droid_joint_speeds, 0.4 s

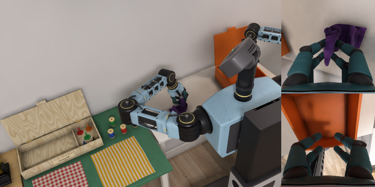R joints 129 76 -123 115 -79 91 -38, 412 -335 955, -1 1 -100, -26 -96 0, 28, tips 19 -22 131, 19 22 131, -19 22 131, -19 -22 131. L joints 84 44 -92 109 93 -66 -30, 443 61 868, 0 -37 -93, 5 93 -37, 8, tips 19 18 131, 19 -6 132, -19 -12 132, -19 10 132. Torso joints 635. Base. Camera -580 602 2042, 69 -21 -69, -40 -91 -12

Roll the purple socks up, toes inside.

[0.00, -0.02, 0.00, 0.01, 0.01, 0.00, 0.02, 0.75, 0.000, 0.000, 0.000, 0.000, 0.000, 0.000, 0.000, 0.000, 0.000, 0.000, 0.000, 0.000, -0.50, 0.67, 0.17, 0.19, 0.42, 0.71, -0.57, 1.00, 0.000, -0.047, -0.033, 0.000, 0.056, -0.072, 0.000, 0.058, -0.068, 0.000, -0.058, -0.068, 0.000, 0.001, -0.001, -0.003]
